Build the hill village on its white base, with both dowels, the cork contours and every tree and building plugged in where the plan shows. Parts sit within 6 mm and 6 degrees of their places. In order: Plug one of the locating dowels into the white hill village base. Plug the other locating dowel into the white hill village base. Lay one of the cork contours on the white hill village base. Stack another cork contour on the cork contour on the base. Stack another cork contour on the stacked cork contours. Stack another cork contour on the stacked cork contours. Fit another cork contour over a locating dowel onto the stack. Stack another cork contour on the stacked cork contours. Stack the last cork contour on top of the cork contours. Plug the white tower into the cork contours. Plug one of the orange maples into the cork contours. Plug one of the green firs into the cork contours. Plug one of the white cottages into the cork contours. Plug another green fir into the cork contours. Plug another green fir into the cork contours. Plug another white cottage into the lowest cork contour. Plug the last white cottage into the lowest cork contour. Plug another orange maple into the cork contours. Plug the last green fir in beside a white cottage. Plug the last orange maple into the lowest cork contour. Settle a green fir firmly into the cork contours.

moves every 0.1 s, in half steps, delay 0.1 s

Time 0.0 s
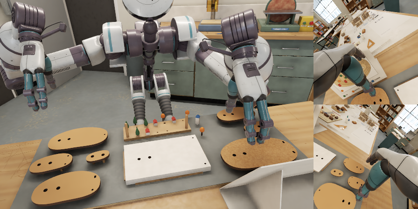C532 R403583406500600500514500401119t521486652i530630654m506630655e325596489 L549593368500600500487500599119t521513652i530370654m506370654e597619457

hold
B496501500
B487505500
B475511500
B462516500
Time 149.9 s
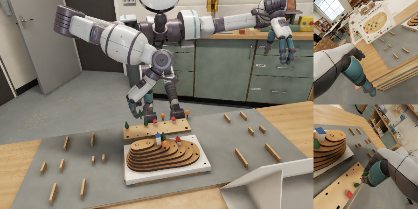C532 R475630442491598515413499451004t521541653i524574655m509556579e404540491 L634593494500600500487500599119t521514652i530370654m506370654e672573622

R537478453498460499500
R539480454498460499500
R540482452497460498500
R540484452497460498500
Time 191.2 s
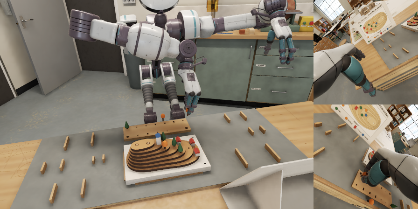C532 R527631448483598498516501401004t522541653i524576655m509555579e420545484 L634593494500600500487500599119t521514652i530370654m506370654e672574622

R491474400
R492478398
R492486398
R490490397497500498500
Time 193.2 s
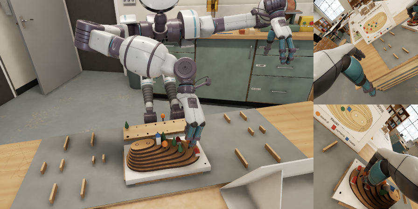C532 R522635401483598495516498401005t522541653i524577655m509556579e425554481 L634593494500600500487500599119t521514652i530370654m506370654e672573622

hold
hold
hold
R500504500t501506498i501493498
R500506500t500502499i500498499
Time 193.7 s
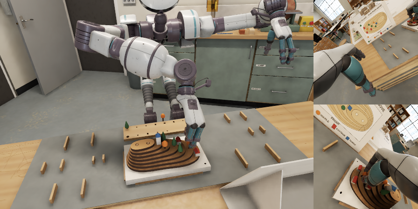C532 R522636401483598495516498401005t521541653i524576655m509556579e425555481 L634593494500600500487500599119t521514652i530370654m506370654e672573622

R500508500t500499500i500501500
hold
Rt500499500i500501500
R500500500i500501500
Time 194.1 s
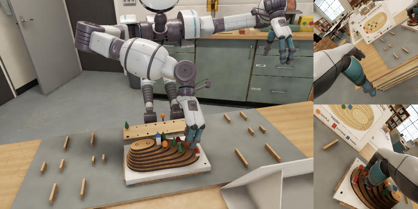C532 R522638401483598495516498401007t521540653i523578655m509556579e425556480 L634593494500600500487500599119t521514652i530370654m506370654e672573622

Rt500497500i499503500
Rt500494500i499505500m500499503
Rm500497505
Ri500502500m500499509
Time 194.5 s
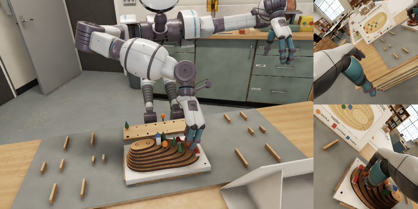C532 R522638401483598495516498401011t521537653i523581655m509555580e425556480 L634593494500600500487500599119t521514652i530370654m506370654e672573622

Rt500499500m500501506
R500486500t500498500i500501500m500500504
R499468502m500500503
R487450508
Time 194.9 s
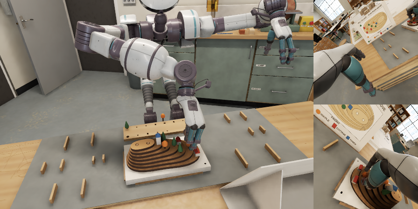C532 R522637401483598495516498401015t521533653i523583655m509554588e425555481 L634593494500600500487500599119t521514652i530370654m506370654e672573622

R470442519500502500500m499500503
R446450533500504500500m499500503e447462522
R424470548502504501500
R413488557503504499500m500501502
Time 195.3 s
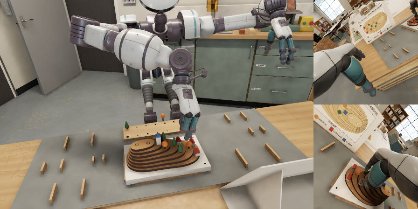C532 R516626405483598495515497401017t521532653i523584655m508554591e418549484 L635593494500600500487500599119t521514652i530370654m506370654e672573622

R410498557503506499500
R408508556502506501500
R411510556502506501500
R410512557e415498544
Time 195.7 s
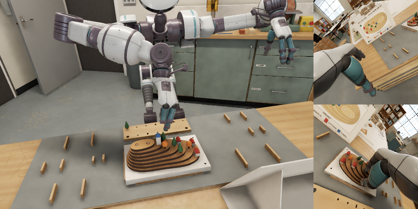C532 R498625417483598495512497401017t521532653i523584655m508554593e399547491 L634593494500600500487500599119t521514652i530370654m506370654e672573622

R410516557504504501500
R410518557504506501500
R411520556504506501500
R412522554502506501500
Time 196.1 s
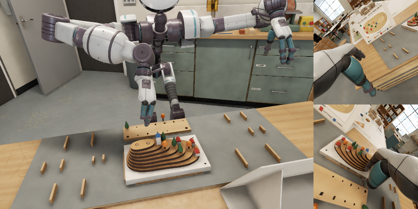C532 R480628429483599496508498400017t521532653i523584655m508555593e381548501 L634593494500600500487500599119t521514652i530370654m506370654e672573622

R414524552502506501500
R421524548e425546553
R433522542503504502500e437544547
R449524533
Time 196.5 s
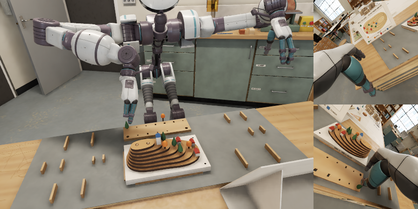C532 R462632440483599497505498400017t521532653i523584655m508555593e364555513 L634593494500600500487500599119t521514652i530370654m506370654e672573622

R465518522502502501500
R481512514
R492506504
hold
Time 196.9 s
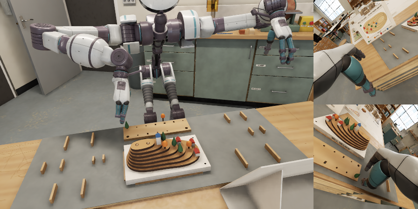C532 R454636446483598498503499400017t521532653i523584655m508555593e357560520 L634593494500600500487500599119t521514652i530370654m506370654e672574622

hold
R510514500
R517530500
R517544500
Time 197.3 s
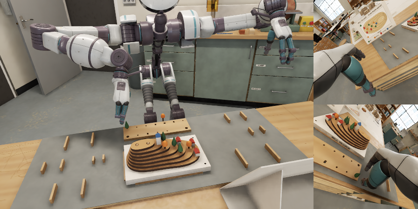C532 R454637446482598499503499400017t521532653i523584655m508555593e357561519 L634593494500600500487500599119t521514652i530370654m506370654e672574622

R513546499
R507540500
R503528499500500500500
R500514500
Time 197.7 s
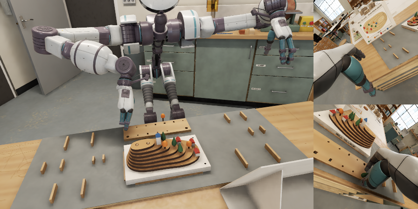C532 R457646446482598499503500400017t521532653i523584655m508555593e360564515 L634593494500600500487500599119t521514652i530370654m506370654e672574622

hold
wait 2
Rt500503500i500496500
Rt501505500i501495500
Ri501494500
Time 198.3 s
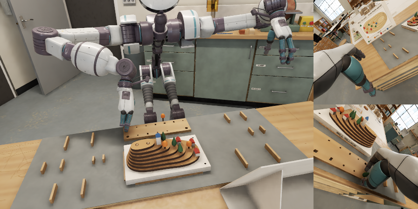C532 R457647446482598499503499400017t521532653i523584655m508555593e360565515 L634593494500600500487500599119t521514652i530370654m506370654e672574622

Rt500504500i501493500
Rt500503500i501493500
Rt500503500i501492499
Rt500504500i501491499
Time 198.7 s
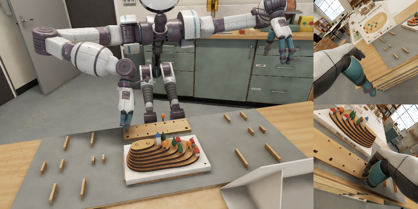C532 R457647445482598498503499400009t521538653i523580656m508555593e360564515 L634593494500600500487500599119t521514652i530370654m506370654e672574622

Ri501492499
Rt499500500i500498499
Rt500503499i501495498m500500498
Rt501507498i501492497m500499496
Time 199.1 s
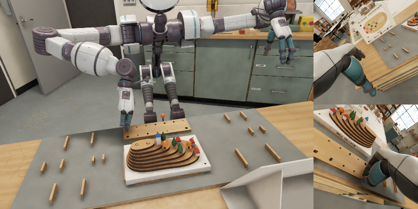C532 R457647445482598498503499400005t521539653i524575656m508555593e360564515 L634593494500600500487500599119t521514652i530370654m506370654e672574622

Rt501509497i501490497
Rm500500496
Rt501508498m500500496
Rm500500496
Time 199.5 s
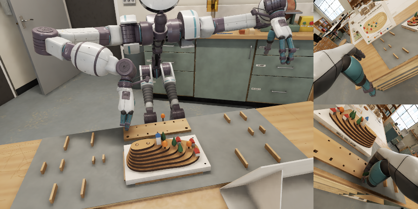C532 R457647445482598499503499400003t521541653i524574655m508554589e360565515 L634593494500600500487500599119t521514652i530370654m506370654e672574622

Rm500500496
hold
R497494501m500500496e498490503
R497476501e498480506
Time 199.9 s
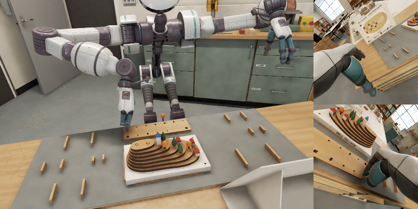C532 R457647445482598499503499400003t521541653i524574655m509554584e360565515 L634593494500600500487500599119t521514652i530370654m506370654e672574622

R507452493t501507498i501492498m500500496
R525436481503502499500t501504499i500496499m500501497
R548432462m500501500
R568442450500504500500t501503499m500500502
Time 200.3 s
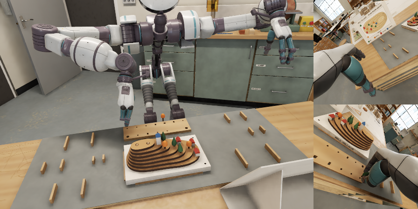C532 R459639444483598499503500400004t521540653i524574655m509555580e362560514 L634593494500600500487500599119t521514652i530370654m506370654e672574622

R579454440m500500503
R584464436502504501500m500500503e590468438
R584470434500504500500e592468444
R585474435498504499500e598478445
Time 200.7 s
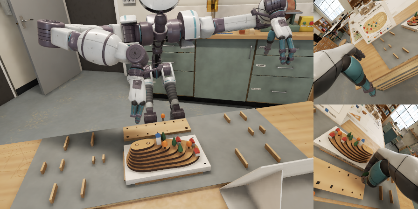C532 R474629432482598501500501400005t521539653i524574655m509555582e377553502 L634593494500600500487500599119t521514652i530370654m506370654e672574621

R585480435498504499500t501506499i501495499
R588482431500504500500t501505499i500496499m500500499
R586488430499504502500i500495499
R587492433497504501500t501506499i501494498m500500498
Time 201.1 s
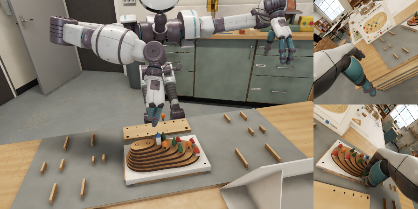C532 R492624418483598502497502400004t522540653i524574655m509555583e397550491 L634593494500600500487500599119t521514652i530370654m506370654e672574622

R587496433498504499500t501507499i501493498m500500497
R587500433498504499500t501508498i501492498
R587508433497504501500t501509498i501492498m500501498
R587514433496504499500t502509497e608514479
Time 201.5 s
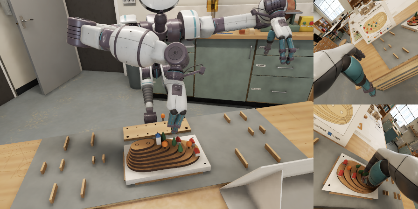C532 R510623403482598504494503400004t522540653i524574655m509555580e419551483 L634593494500600500487500599119t521514652i530370654m506370654e672574622

R583526435
R579536438498504499500m500500499
R564548449
R545558463
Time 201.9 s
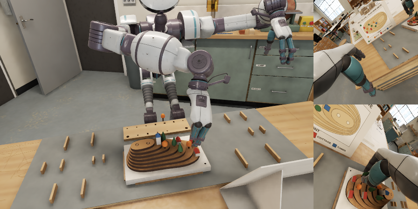C532 R528628390483598505491503400004t522540653i524574655m509556579e443557478 L635593494500600500487500599119t521514652i530370654m506370654e672574621

R522556479496500499500
R507546490
R498530496
Rt501505499i501494498
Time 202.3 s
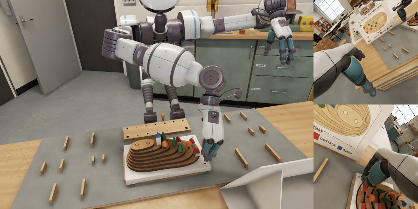C532 R534638384483598505490503401004t522540653i524574655m509556579e453565477 L635593494500600500487500599119t521514652i530370654m506370654e672574622

Rt501503500i501496499m500500501
Rm500499503
Ri500497499m500499504
R501502503494500501500
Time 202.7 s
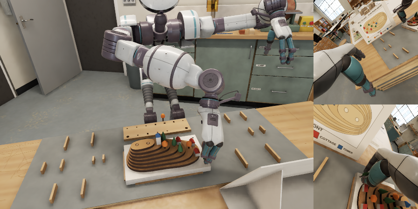C532 R534640384483598504490502401005t522539653i524574655m509556580e453565477 L634593494500600500487500599119t521514652i530370654m506370654e672574622

R500506507484500502500
R502510508482500502500
R501510506487500501500
R502510501
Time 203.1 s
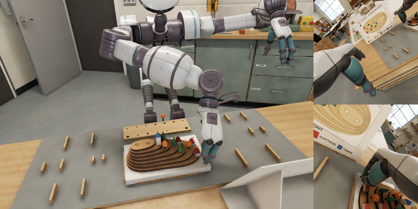C532 R534641385482598495490494401005t522540653i524574655m509555583e451564477 L634593494500600500487500599119t521514652i530370654m506370654e672574622

R500512500
R500510500
hold
hold
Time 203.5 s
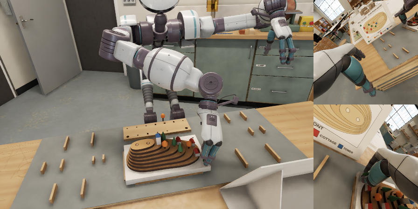C532 R534643385482598493490491401005t522540653i524574655m509555583e450565477 L634593494500600500487500599119t521514652i530370654m506370654e672574622

R500502500t500503499m500500501
R500506500t500501500i500499500
Rt500499500i500501500m500500499
R500504500m500500499
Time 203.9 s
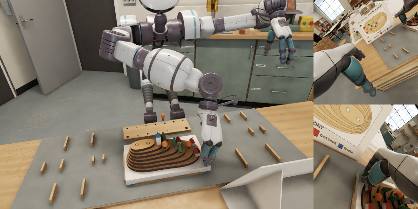C532 R534644385482598493490491401005t522539653i524574655m509555583e450566477 L634593494500600500487500599119t521514652i530370654m506370654e672574622

Rt500499500i500501500
Rt500499500i500501500
Rt500497500i499503500
Rt500495500i499506500m500500503
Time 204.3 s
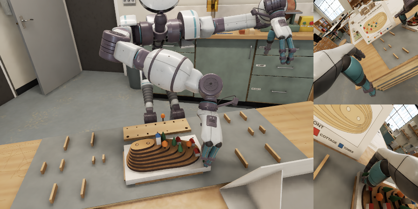C532 R534644385482598493490491401007t522538653i524576655m509555582e451566476 L634593494500600500487500599119t521514652i530370654m506370654e672574622

Rt500497500
hold
Rm500500503
R500498500t499500500
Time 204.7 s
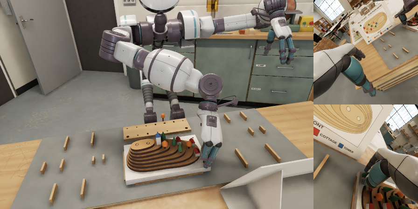C532 R534644385482598493490491401014t522534653i523581655m509555585e451566476 L634593494500600500487500599119t521514652i530370654m506370654e672574622

R500482500t500497500i500504500m500500503
R499462502m500500503
R494442513t500497500
R484434530502498501500m500500503
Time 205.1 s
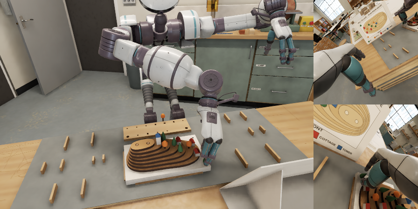C532 R534639385482598493490491401018t522532654i523585655m509555589e450564477 L634593494500600500487500599119t521514652i530370654m506370654e672574622

R469448559503494499500
R457472582504492501500m500500502
R448492595504490501500m500500502
R448500598504490501500
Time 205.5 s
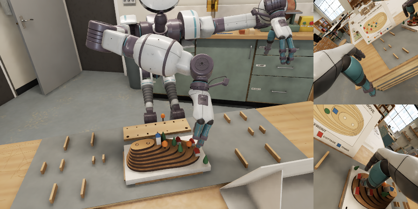C532 R528630399482598493494492400019t522531653i523586655m509555592e438555479 L634593494500600500487500599119t521514652i530370654m506370654e672574622

R448506598506490502500e416480518
R449510596506492502500e423478520
R449512596507492500500
R450516599507490500500
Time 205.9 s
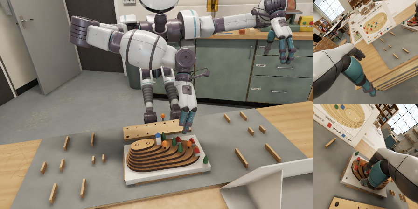C532 R517631419482598493502493400019t522531653i523586655m509555593e420550483 L634593494500600500487500599119t521514652i530370654m506370654e672573622

R451516597506490502500
R449518596506492502500
R450520594506492502500
R451522593506490502500e440500524
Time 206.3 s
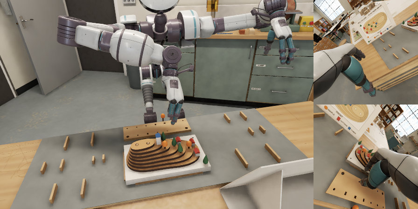C532 R507634440483598494509496400019t522531653i523586655m509555593e405550488 L634593494500600500487500599119t521514652i530370654m506370654e672574622

R456520586506492502500e448498523
R462518573504494501500e458502520
R472518556504494501500
R480514540
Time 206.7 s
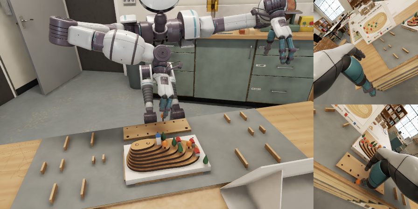C532 R499638457483598495515498401019t522531653i523586655m509555593e394550493 L634593494500600500487500599119t521514652i530370654m506370654e672574622

R488508521
hold
R500502500
hold
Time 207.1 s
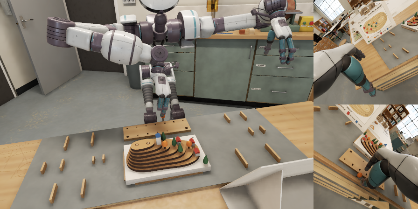C532 R497639461483598496516499401019t522531653i523586655m509555593e390551494 L634593494500600500487500599119t521514652i530370654m506370654e672574622

R500504500
R506514502
R513528502502498501500
R512532501
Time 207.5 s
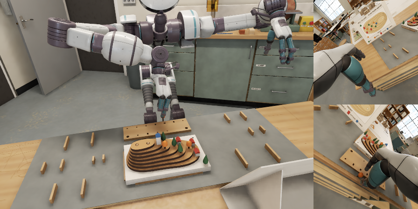C532 R498641461483598497516499401019t522531653i523586655m509555593e391552494 L634593494500600500487500599119t521514652i530370654m506370654e672574622

R506528499
R500516500
hold
hold
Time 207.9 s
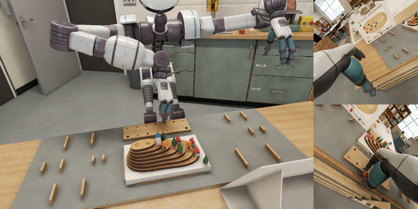C532 R499646461482598497516500401019t522531653i523586655m509555593e393555492 L634593494500600500487500599119t521514652i530370654m506370654e672574622

hold
R500500500t500503500i500496500
Rt500506500i501493500
hold
Rt500505500i501493500
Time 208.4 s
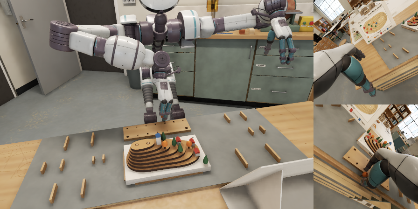C532 R499646461482598497516500401015t522533653i523582655m509555593e393555492 L634593494500600500487500599119t521514652i530370654m506370654e672574622

Rt499505500i500493500
Rt499505500i500494500
Rt500501499i500497499
Rt501504498i501494498m500500499
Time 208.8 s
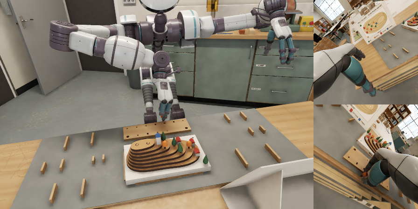C532 R499646461482598497516500401006t521538654i523576656m509555593e393555492 L634593494500600500487500599119t521514652i530370654m506370654e672574622

Rt501508498i501491497m500499496
Rt501510497i501490497
Rm500500496
Rt501510498m500500496
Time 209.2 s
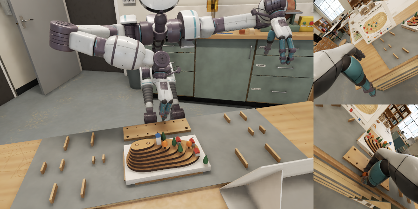C532 R499646461482598497516500401005t521539653i524574655m509554590e393555492 L634593494500600500487500599119t521514652i530370654m506370654e672574622

Ri502490497m500500496
Rm500500496
hold
R500496500m500500496
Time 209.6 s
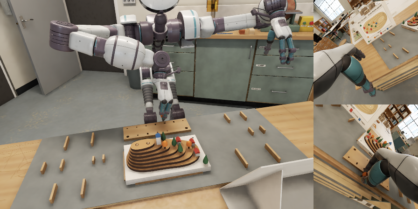C532 R499646461482598497516500401005t521539653i524574655m509554585e393555492 L634593494500600500487500599119t521514652i530370654m506370654e672574622

R502482497
R507466490m500500496
R523456470500498500500e514470500
R539454449500496500500m500501498
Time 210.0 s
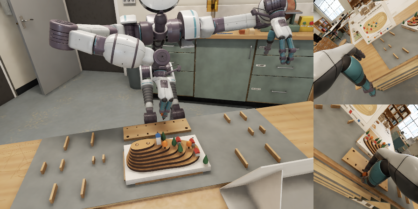C532 R500642460482598497516500401005t521539653i524574655m509554581e393554492 L634593494500600500487500599119t521514652i530370654m506370654e672574622

R556458429500494500500
R562468419500492500500
R566476414500492500500e559496477
R566482414501492498500e561498478
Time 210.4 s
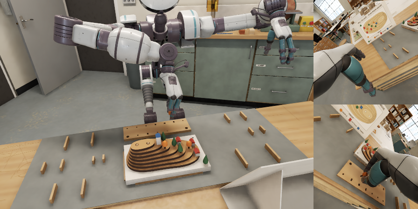C532 R510634446482598497520500402005t521539653i524574655m509555579e402549489 L635593494500600500487500599119t521514652i530370654m506370654e672574622

R566490414499492497500e562500480
R562500419498492499500e561514478
R554512431498492499500e554516481
R542524446498494499500e543524483
